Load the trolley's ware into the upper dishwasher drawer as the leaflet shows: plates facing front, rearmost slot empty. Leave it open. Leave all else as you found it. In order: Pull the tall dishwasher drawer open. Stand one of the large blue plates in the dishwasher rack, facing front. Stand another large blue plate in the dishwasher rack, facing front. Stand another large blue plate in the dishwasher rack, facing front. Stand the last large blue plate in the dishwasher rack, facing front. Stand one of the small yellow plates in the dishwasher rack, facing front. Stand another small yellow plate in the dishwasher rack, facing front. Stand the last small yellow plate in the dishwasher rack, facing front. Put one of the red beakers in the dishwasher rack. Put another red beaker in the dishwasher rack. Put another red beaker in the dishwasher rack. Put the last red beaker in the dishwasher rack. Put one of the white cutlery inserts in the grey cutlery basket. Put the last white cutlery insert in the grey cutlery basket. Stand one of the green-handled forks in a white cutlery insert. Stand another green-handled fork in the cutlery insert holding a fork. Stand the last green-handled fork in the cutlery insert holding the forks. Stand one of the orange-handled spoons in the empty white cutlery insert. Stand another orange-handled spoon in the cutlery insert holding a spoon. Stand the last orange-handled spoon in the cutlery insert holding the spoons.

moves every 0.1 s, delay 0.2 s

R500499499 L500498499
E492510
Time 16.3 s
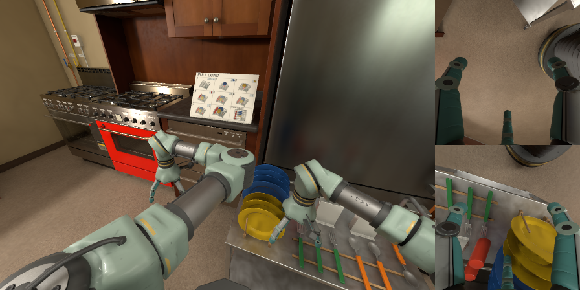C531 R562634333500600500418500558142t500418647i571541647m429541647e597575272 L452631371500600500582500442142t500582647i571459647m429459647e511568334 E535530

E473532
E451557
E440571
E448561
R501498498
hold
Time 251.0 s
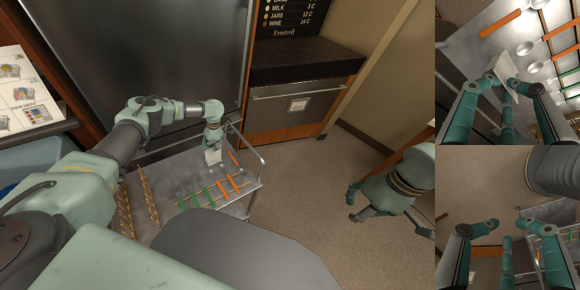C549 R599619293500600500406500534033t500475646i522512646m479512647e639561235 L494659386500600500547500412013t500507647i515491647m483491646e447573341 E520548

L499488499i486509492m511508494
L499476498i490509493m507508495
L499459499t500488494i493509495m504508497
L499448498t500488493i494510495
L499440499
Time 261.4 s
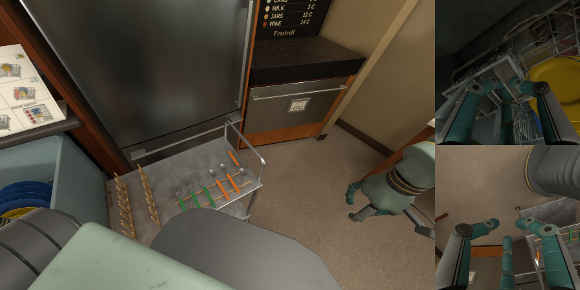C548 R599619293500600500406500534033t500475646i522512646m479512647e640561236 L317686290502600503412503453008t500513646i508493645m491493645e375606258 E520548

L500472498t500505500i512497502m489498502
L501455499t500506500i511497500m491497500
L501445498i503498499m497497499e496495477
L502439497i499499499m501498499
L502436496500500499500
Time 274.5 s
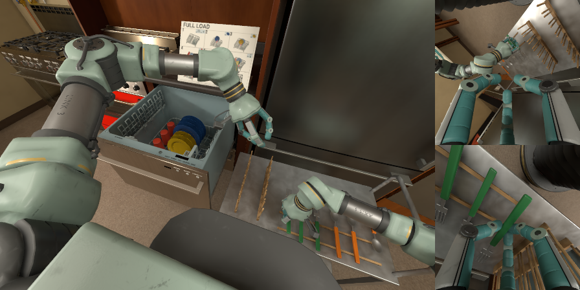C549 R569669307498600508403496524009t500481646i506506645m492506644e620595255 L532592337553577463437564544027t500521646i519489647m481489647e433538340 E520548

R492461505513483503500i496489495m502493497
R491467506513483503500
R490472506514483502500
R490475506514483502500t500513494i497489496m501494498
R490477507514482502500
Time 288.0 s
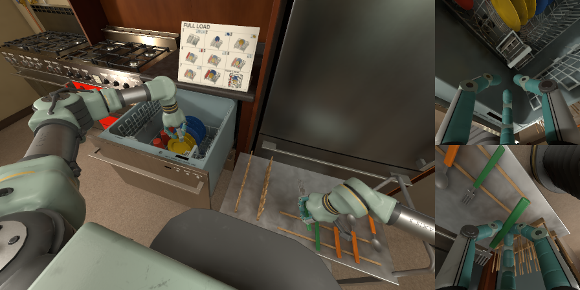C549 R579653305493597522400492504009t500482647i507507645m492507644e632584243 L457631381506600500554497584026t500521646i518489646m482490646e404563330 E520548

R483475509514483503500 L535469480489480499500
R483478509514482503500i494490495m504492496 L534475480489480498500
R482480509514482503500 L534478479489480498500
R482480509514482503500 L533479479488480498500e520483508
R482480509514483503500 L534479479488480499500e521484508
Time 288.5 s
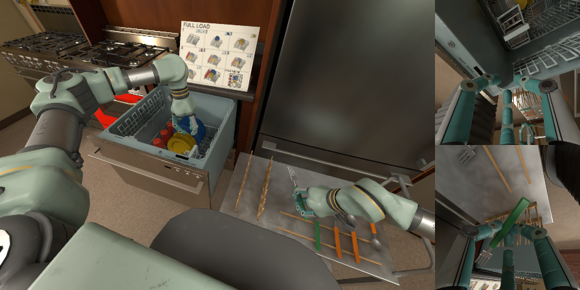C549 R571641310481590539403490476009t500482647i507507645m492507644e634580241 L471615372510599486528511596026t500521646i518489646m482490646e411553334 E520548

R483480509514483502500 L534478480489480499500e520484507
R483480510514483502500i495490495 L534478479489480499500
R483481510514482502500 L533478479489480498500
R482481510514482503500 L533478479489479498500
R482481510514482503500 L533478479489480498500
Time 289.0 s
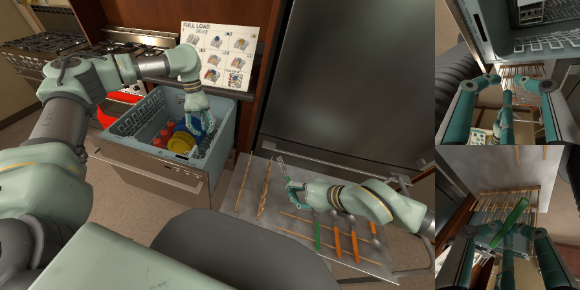C549 R563633315466580550414495449009t500482647i507507645m492506644e635579239 L487606363518595473498528596026t500521646i518489646m482490646e418546337 E520548

R482480510514483503500 L533479479489480498500
R484481509513484503500 L533479479489480498500
R486483508512486502500t500513494i496490496m503493497e500494506 L533479479489480498500
R490489505508490501500 L533478478489480498500
L532479478489480498500
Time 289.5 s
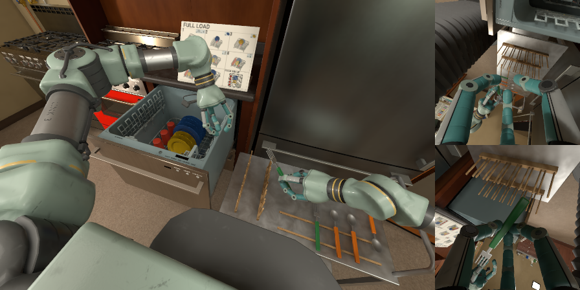C549 R555624320449567554431505428009t500482647i507507645m492506644e635578239 L502597354530589465469544585026t500521646i518489646m482490646e423542338 E520548

L533479478489480498500e510489501
L534482478489480498500
L538490477489480498500
R500499499 L540500476489481499500
L537509478491484499500
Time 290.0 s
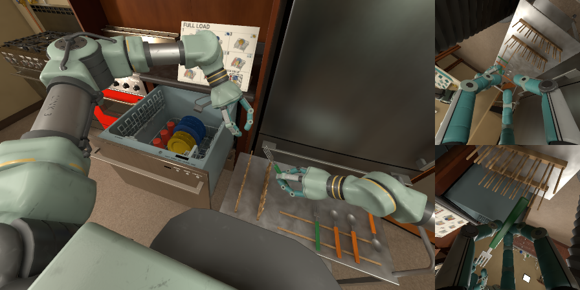C549 R553622321445564554436508424009t500482647i507506645m492506644e635577240 L518588344544582462447557563026t500521646i518489646m482490646e427537339 E520548

L529512483493488499500
L517509489e512504503
L507504495
Ri496489496m502492498 L501500498
hold
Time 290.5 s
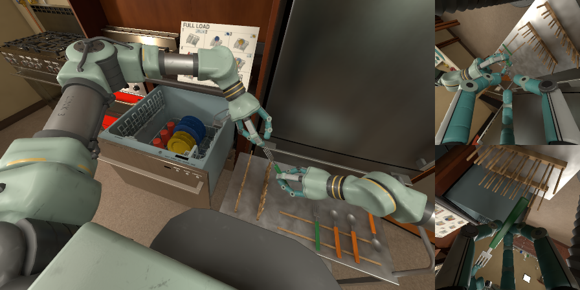C549 R553623321445564554435508424009t500482647i507506645m492506644e635577240 L532592337552577463437564544026t500521646i518489646m482490646e433539340 E520548

hold
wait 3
R498498499
L498499499
hold
R498499499
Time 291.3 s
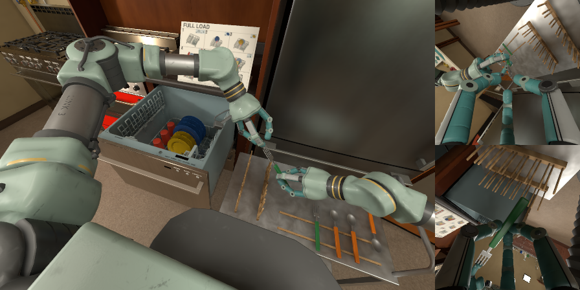C549 R553623321445564554435508424009t500481647i507506645m491506644e635577240 L532592337552577463438564544026t500521646i518489646m482490646e433538340 E520548

hold
hold
Ri497489496m502492497 L499499499500499500500
R499499498501499501500 L502502497
R500501498502498502500 L505507495
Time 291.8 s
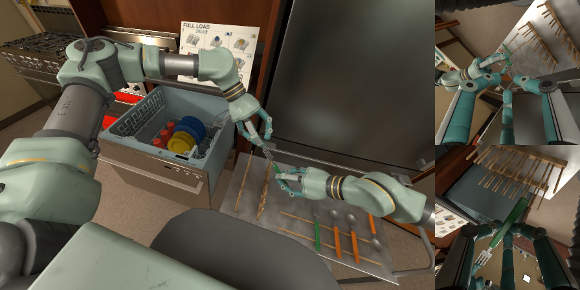C549 R552623321445564554435508424009t500481647i507506645m491506644e635577240 L532592337552577463438564544026t500521646i518489646m482490646e433538340 E520548

R500501498502498503500 L509512492
R500501498502499502500 L510514492
L509513492
R499499499 L508512493
L506509494
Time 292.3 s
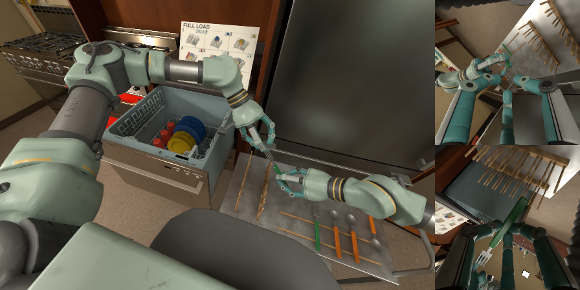C549 R552623320442561554437508423009t500481647i507506645m491506644e635578239 L535597335553577463437564544026t500521646i518489646m482490646e435540341 E520548

hold
hold
hold
Lt500495500i497503500m504502500
hold
Lt500495500i496503500m504502500
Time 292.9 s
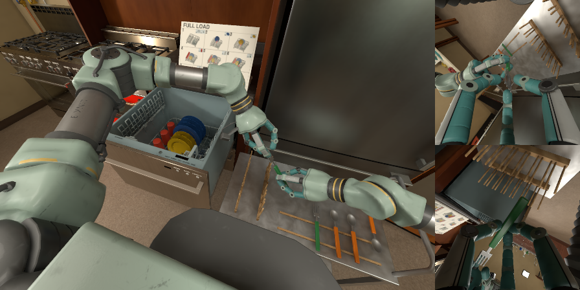C549 R552623320442561554437508423009t500481647i507506645m491506644e635578238 L537600333553577463437564544026t500521646i518489646m482490646e438543342 E520548

Lt500495500i496502500m504502500
L499499499t500495500i496502500m504502500
Lt500495500i496502500m504502500
Lt500495500i496502500m504503500
Lt500495500i496502500m504503500
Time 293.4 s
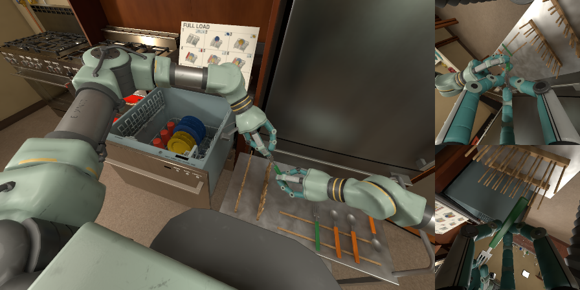C549 R552623320442561554437508423009t500481647i507506645m491506644e635578238 L537600333553577463437564544011t500512647i512493646m488493647e438543342 E520548

Lt500500499i496503500m505503500
Lt500501500i500501500m505503500
Li501500499m506504499
Lt500494498i495503497m505504496
Lt500489495i489506494m509506493
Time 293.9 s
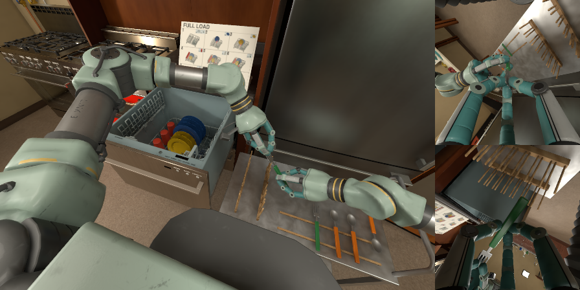C549 R552623320442561554437508423009t500481647i507506645m491506644e635578238 L537600333553577463437564544005t500512647i509495647m492495648e438543342 E520548

Rt500513494i491493493m507495495 Lt500486493i485508491m512508490
Lt500488494i488508493m513508491
hold
hold
Rt500506498i496496498m503497498
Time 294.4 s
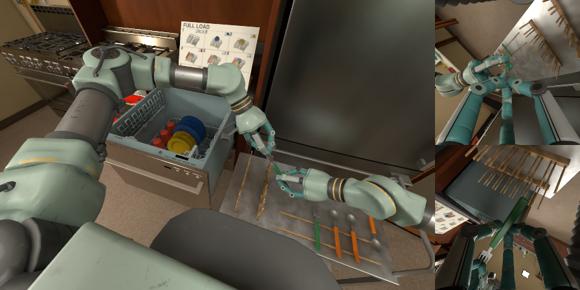C549 R552623320442561554437508423008t500482647i506506644m493506644e635578238 L537600333553577463437564544000t500509647i506495646m494496646e438543342 E520548

Rt500499500i500500501m500499500
Rt500498500i502501500m499501500
Rt500497500i502501500m498501500
Ri503501500m498501500
Ri502501500m498501500
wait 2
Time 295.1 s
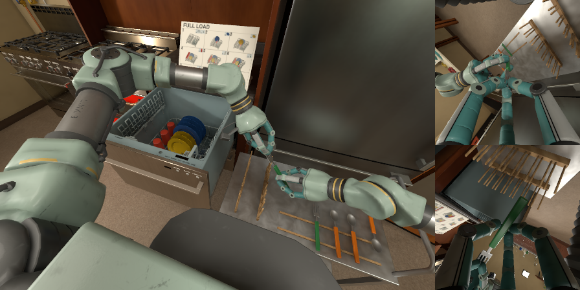C549 R552623320442561554437508423014t500478647i508508645m491508644e635578238 L537600333553577463437564544000t500509647i506495646m494495646e438543342 E520548

R504495495t500495500i509504501m493503501 L493497503500501500500m512509492
R512489488499502499500t500495499i510504501m491504502 L483494511501502500500
R520488483495506499500t500498499i510503501m491503502 L475491518503505501500
R523495482491511498500i506502501 L471489522507511502500
R523504484487515498500m496501501 L473488522509516503500e500492499
R523510486486517497500t500501500 L476488522511519503500e504489499
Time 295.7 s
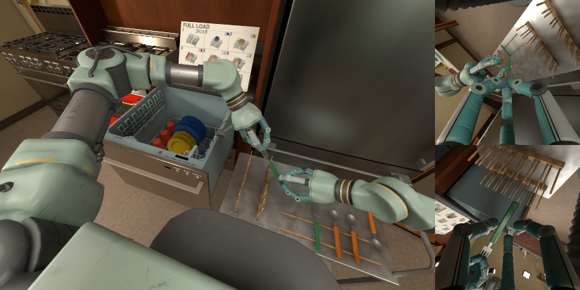C549 R556621317444562555435507425029t500473647i518512646m482511645e637575234 L533599337551577463438563546000t500509647i506495646m494496646e434543341 E520548

R523512487485518497500 L478489521511520503500
R523512488485518497500i501500500 L479489520512520504500
R523512487485518497500 L478489520512520504500
R523512488486518497500e501495500 L478489519512520504500
R523512488486518497500e501494502 L478489519511520504500
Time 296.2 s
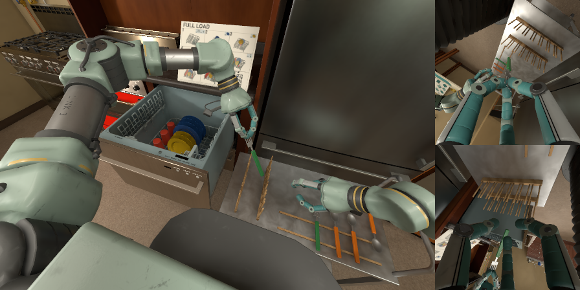C549 R568625311460576552418496443033t500475646i521513646m479512646e638573229 L522594347537585463452552571000t500509647i506495646m494496646e435538341 E520548

R522512488486518497500 L478489519511520504500
R522513488485518497500 L478489520511520504500
R523512488485518497500 L478489520512520503500
R523512488485518497500 L477489520512520503500
R523512488485518497500 L476490520512520503500
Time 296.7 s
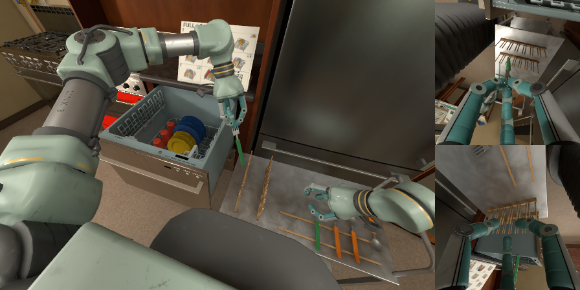C549 R579631306477588543405490470033t500475646i521512646m479512646e639571229 L512590356522593470474535590000t500509647i506495646m494496646e437534340 E520548

R522513488485518497500 L472490521511520504500
R522514489485518497500 L467491524511519504500
R522517489485518497500 L459494527511518504500e485499497
R522521489486518497500 L451497530510516503500t499489494i489508492m511509492e480501497
R520530490486517497500 L445499531508514503500t499489494e476505496
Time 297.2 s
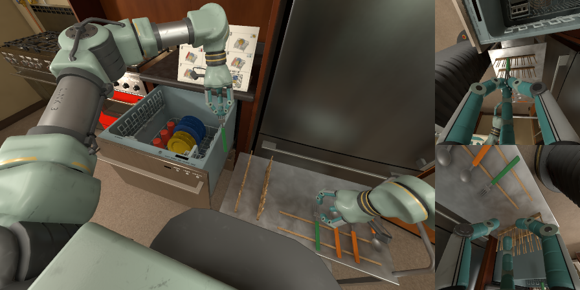C549 R590638300490596525401490500033t500475646i521512646m479512646e639571231 L500586366509598482503518598000t500509647i506495646m494496646e435532339 E520548

R516543491487516497500 L442501531507512502500t499489494
R511554494489513497500 L443505531506511502500t499488494
R506561496492510498500 L443510530506510502500t499488494i489508493
R502558499495507499500e486529516 L448521527505509502500t499488494m510508493
R500549500497505499500 L456534522505507501500t499488494
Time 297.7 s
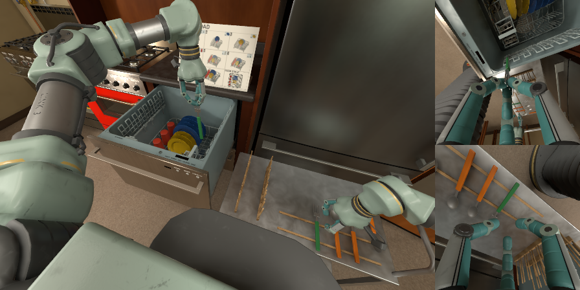C549 R599654296498600506404497527033t500475646i521512646m479512646e637576235 L477586381503600494524505597000t500509647i506496645m494496646e423535337 E520548

R499532500498503499500 L467548516504505501500t499488494
R499516499 L479557509t498488494m511508492
L488562504t498488494
L493564501t498488494
L495561500t498488494e503533500
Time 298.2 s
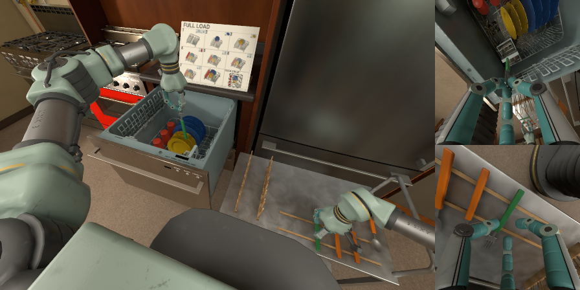C549 R599674295500600500406500534033t500475646i521512646m479512646e632586240 L458603391500600500534500594000t500509647i506496646m494496646e414548336 E520548

L496554500t498488494e505529500
L498545500t498488494i490508493e507522501
L499538499t498488494e508522501
L500526499t498488493e507516501
L500514499t498488493
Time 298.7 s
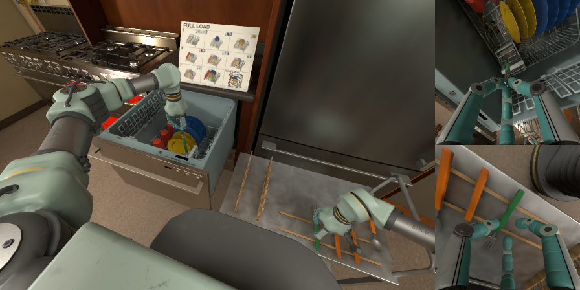C549 R599674295500600500406500534033t500475646i521512646m479512646e632586240 L456630392500600500534500594000t500509647i506495646m494496646e414562335 E520548

L500504499t498488493
Lt498488494m510508493
Lt498488494
Lt498488494
Lt498488494
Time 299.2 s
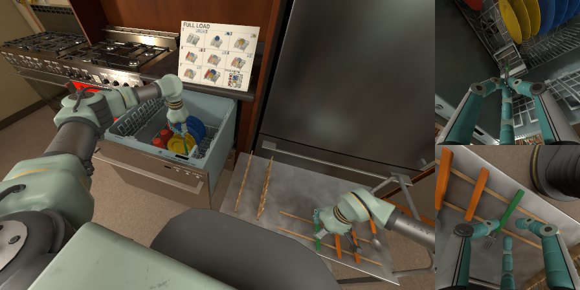C549 R599674295500600500406500534033t500475646i521512646m479512646e632586240 L456637392500600500534500594000t500509647i506495646m494495646e415565335 E520548

Lt498488494
Lt498488494
Lt498488493
R501499500 L501498498t498488493
Lt498488493
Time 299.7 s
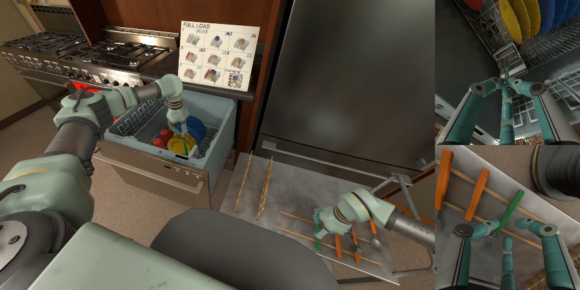C549 R599674295500600500406500534033t500475646i521512646m479512646e632586240 L456637392500600500534500594000t500509647i506495646m494496646e415565335 E520548

Lt498488494
Lt498488494
Lt498488494
Lt498488493
R499500499 Lt498488493
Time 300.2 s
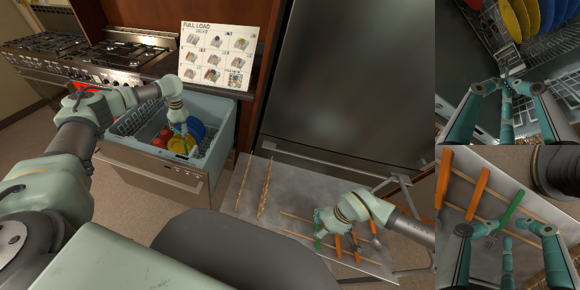C549 R600674295500600500406500534033t500475646i521512646m479512646e632586240 L456637392500600500534500594000t500509647i506495646m494496646e415565335 E520548

R499508498 L500504496502501501500t498488493
R499517498 L500510494503501501500t498488494
R500521498 L500518494t498488494
R500520499 L500523497t498488494
R500516499 L499528498501503500500t498488494
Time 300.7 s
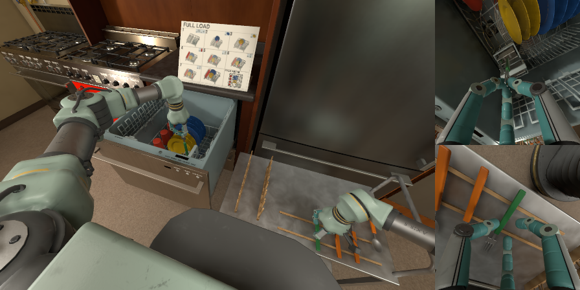C549 R599677295500600500406500534033t500475646i521512646m479512646e631588240 L456638391499600502535499594000t500509647i506495646m494495646e414566335 E520548

R499513499t500504500i497498500m503498500 L498530498502507499500t498488493
R500507499m504498500 L495532497502513498500t498488493
R500502499t500504500i497498500m504498500 L494533496502517497500t498488493
Rt500504500i497498500m504498500 L494534496502516497500t498488494
Rt500504500i497498500m504498500 L496534497502513497500t498488494
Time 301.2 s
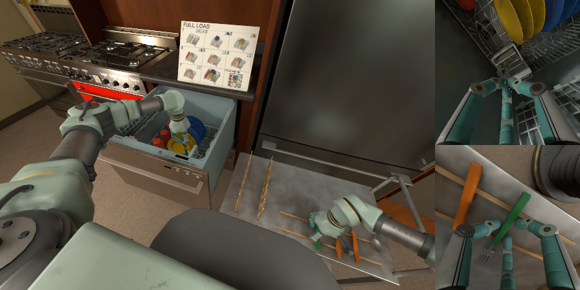C549 R599684295500600500406500534028t500478646i520511646m480511646e629592240 L456651390500600504542496591000t500509647i506495646m494495646e414573333 E520548

Rt500504500i497498500m504498500 L499532498502509498500t498488494
Rt500499500i496498500m504497500 L501528499501506499500t499491495i492506495m507507495
Rt500499500i496498500m500499500 L501517499t500497498i497502498m503502498
Ri496497500m499500500 L501507499t500501500i501500500m499500500
Ri496497500 Lt500502500i502499500m498499500
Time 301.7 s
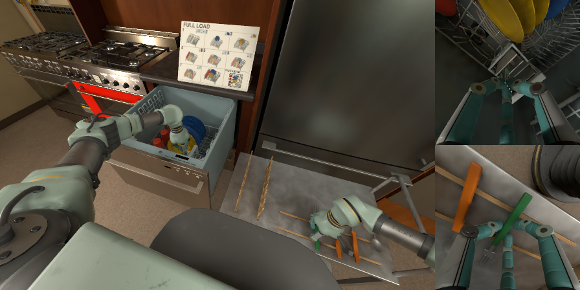C549 R600684295500600500406500534020t500481647i516510647m485509647e629592240 L455666390505600506558493581000t500509647i506495646m494496646e415582331 E520548

Ri495497500 Lt500503500i503499500m497498500
Rt500503499i498498499m503498499 Lt500503500i503499500m497498500
Rt500507497i494496496m508495496 Li502499500
Rt500511495i490493493m513492493 Li502499500m498499500
R499498499t500512495i488492492m512493493 L500496499m498500500
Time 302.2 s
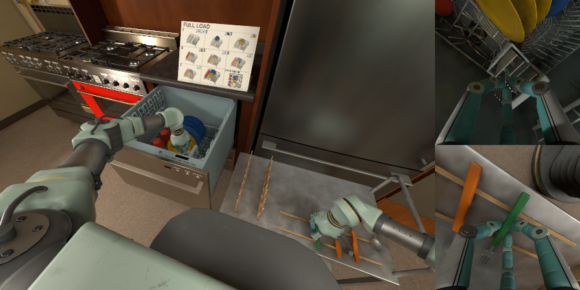C549 R600684295500600500406500534018t500480647i512507647m485509647e629592240 L455669390505600506559493581007t500513647i509494646m491494646e416584331 E520548

R499490499501499500500t500512495i491492494m508494496 L500484499i502500501e499490503
R498479500502498500500t500511495i492492495m507494496 L500469499t500503499i504498501m496498500
R495463502505494501500 L501453499t500507499i507496501m493496500
R490451504508490502500m506493496 L502444497
R486443506511486502500 L503438497t500504500
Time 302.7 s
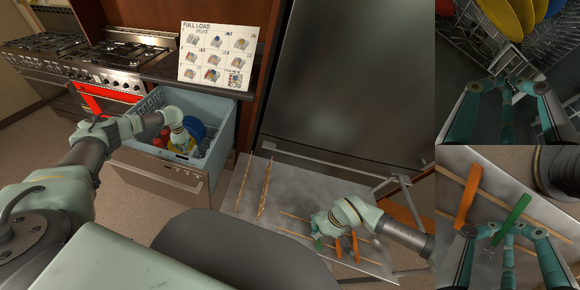C549 R599682295500600501406500533009t500482646i507507644m493507644e630591239 L455665390505600506558492581012t500515647i512493646m488493646e415581331 E520548

R484442507512485502500e513472491 L505435496499499500500i502499500
R481446508513484502500 L511435493497496500500m499500500
R480453509513483503500 L517437489495492499500
R478461510513482503500 L524445484493488499500
R477467511513482503500 L529453480491484499500e515471510
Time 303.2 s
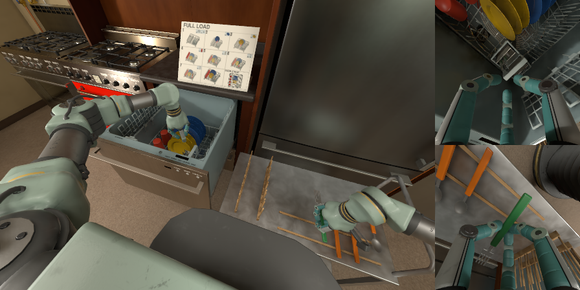C549 R593659299496599516401494514009t500482646i507507645m493507644e636580235 L457638389505600505557493582026t500521646i518489647m482489647e409568332 E520548

R475471512514482502500 L532463477489481499500e518474510
R474475512514483502500i494491495m505493496 L533470476488480498500
R474478512514483503500e500497502 L532476476488480498500
R474478513514483503500 L532477476488480498500
R473479513514482503500 L532478476488480498500
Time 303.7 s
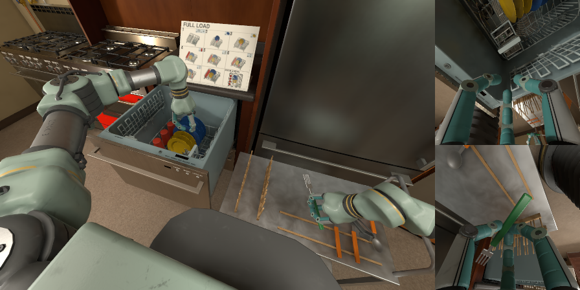C549 R583643304486593534402490484009t500482646i507507645m493507644e637575233 L469617380507600493536504593026t500521646i518489647m482490647e414554336 E520548

R473480513514482503500 L532480476488480498500
R473481513514482503500 L532479476489480498500
R474481513514483503500 L532478476489480498500
R474480513514483503500 L532478476489480498500
R474480513515482503500 L531478476488480498500
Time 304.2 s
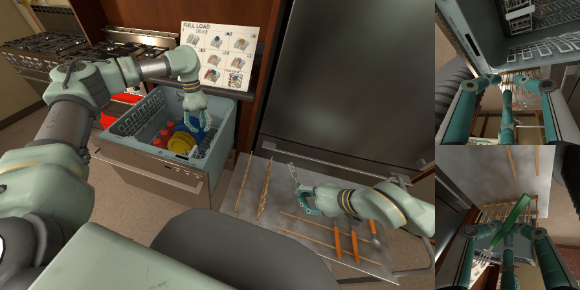C549 R570635311470583547410493456009t500481646i507507645m493506644e637576234 L484609370514597479506521598026t500521646i518489647m482490647e420548338 E520548

R474480513515482502500 L531479476488480498500
R474481513514483502500e497499513 L532479476488480498500
R475481512513484502500i495491495m505492496 L532479476489480498500
R478483511511486502500 L531479476489480498500
R485488507508490502500 L531478475489480497500e507491501
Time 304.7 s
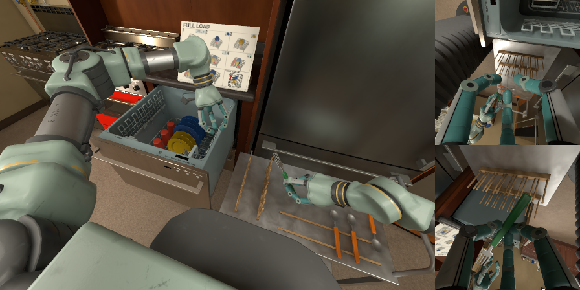C549 R558626318454571553426502433009t500481646i507507645m493506644e636577238 L499600359525591468477538590026t500521646i518489647m482490647e424543339 E520548

L531479475489480497500e506489500
L532480475488480497500
L533482475488480498500
L536490474489480498500
L539499474490481498500
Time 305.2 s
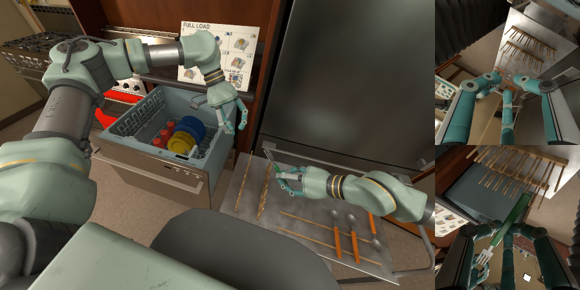C549 R552622321445564554435508424009t500481646i507506644m493506644e635576241 L514590348539584463453553571026t500521646i518489647m482490647e427538339 E520548

L536508477491484498500
Rt500512495m504492497 L529512482493488498500
L517509489496493499500
L507505495
L501500498
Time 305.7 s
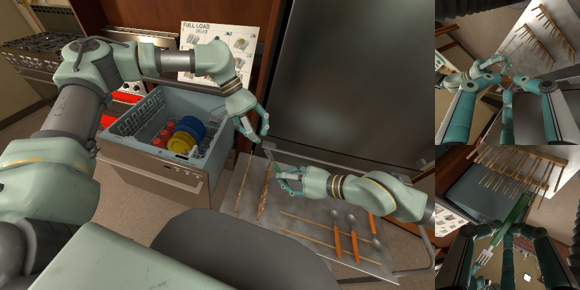C549 R552622321445564554435508424009t500481646i507506644m493506644e635576241 L530590338551577463438563547026t500521646i518489647m482490647e432539340 E520548

Rt500513494i496491496m504493496
hold
hold
R498499499502500501500 L503504497e505501501
R498499498505499502500 L507510494e509504502
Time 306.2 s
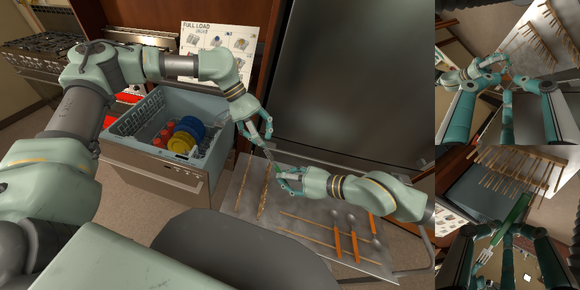C549 R552622321445564554435508424009t500481647i507505644m493505644e635576241 L532592337553577463437564544026t500521646i518489647m482490647e433540341 E520548

R498499498 L510514492e513506503
L509514491
L508512492
L507511493
R498499499 L505507495
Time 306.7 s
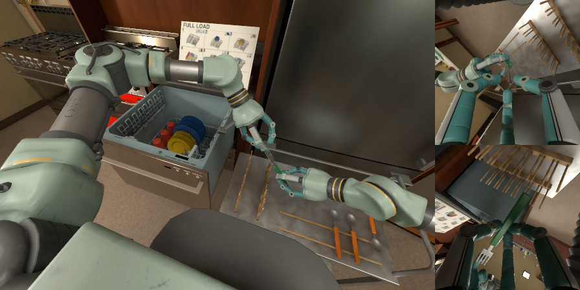C549 R552622321443560556436510424009t500481647i507505644m493505644e635577239 L535596335553577463437564544026t500521646i518489647m482490647e436541341 E520548

hold
hold
Ri497491497m503493497 Lt500496500i496503500m503502500
Lt500495500m504502500
Rt500512494i492494494m507495495 Li495503500m504502500
